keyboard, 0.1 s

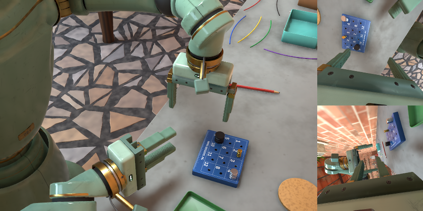R 16 529 457, 78 0 62, 0 100 0, 36. L 84 534 556, 0 100 0, -93 0 36, 110. Camera 646, 0 69 73, 100 1 0

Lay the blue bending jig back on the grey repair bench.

esc
